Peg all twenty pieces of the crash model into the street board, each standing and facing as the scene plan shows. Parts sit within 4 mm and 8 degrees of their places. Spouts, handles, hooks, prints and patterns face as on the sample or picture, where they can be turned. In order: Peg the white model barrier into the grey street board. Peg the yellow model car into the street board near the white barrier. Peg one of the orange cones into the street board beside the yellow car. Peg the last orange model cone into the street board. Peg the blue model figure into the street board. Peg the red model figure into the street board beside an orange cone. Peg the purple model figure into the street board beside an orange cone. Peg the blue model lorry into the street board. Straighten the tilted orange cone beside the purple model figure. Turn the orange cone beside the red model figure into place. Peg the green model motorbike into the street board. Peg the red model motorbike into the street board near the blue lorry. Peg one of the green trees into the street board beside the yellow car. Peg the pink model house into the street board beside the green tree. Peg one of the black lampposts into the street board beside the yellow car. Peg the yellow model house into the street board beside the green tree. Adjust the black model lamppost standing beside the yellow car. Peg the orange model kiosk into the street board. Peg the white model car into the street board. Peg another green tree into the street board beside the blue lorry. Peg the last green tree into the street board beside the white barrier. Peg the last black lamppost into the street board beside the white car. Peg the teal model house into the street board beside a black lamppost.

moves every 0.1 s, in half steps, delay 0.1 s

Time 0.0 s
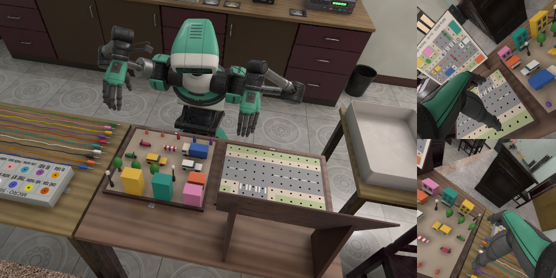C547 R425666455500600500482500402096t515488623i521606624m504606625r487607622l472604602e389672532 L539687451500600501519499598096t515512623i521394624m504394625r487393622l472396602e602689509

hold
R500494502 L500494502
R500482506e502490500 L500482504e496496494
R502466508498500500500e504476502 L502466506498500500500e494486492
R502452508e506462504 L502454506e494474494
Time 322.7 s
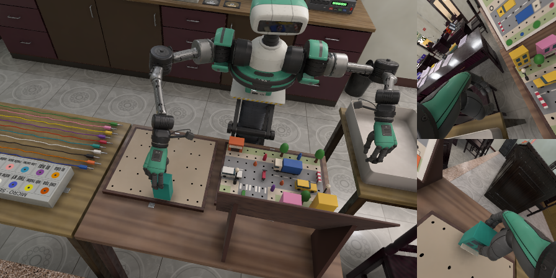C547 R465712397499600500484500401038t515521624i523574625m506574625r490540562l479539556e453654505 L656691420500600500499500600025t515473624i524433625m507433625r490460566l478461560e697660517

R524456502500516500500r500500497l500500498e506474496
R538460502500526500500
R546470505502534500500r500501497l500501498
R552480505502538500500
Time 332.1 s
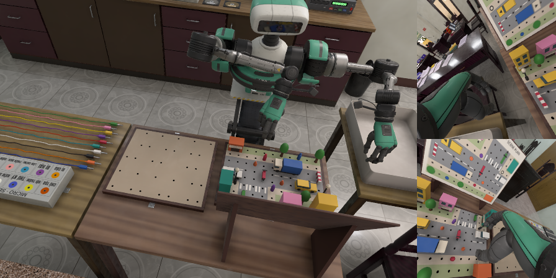C547 R565683439499600500451499413061t515509624i524584625m507585625r490540566l479539560e495625483 L657691420500600500499500600025t515473624i524433625m507433625r490460566l478461560e697660517

done
